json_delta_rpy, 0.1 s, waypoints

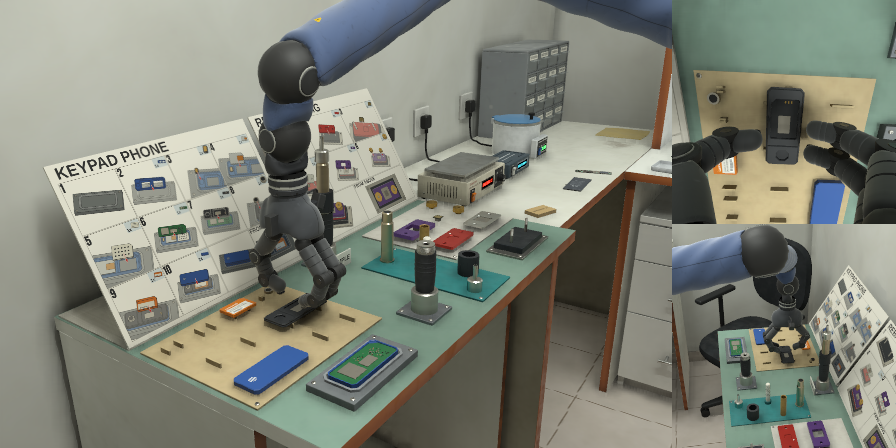R 747 -163 35, -1 -1 -100, -98 21 0, 47, tips 0 -35 158, 15 34 160, -15 34 160. Camera 268 654 508, 41 -84 -35, -90 -43 -3

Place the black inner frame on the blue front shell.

{"arm": {"position": {"x": 0.0, "y": 0.1, "z": -14.0}, "rotation": {"roll": 0.1, "pitch": -0.5, "yaw": 0.5}, "thumb": {"thumb_x": 0.0, "thumb_y": -0.2, "thumb_z": 0.0}, "index": {"index_x": 0.0, "index_y": 0.1, "index_z": -0.1}, "middle": {"middle_x": 0.0, "middle_y": -0.3, "middle_z": -0.1}}}
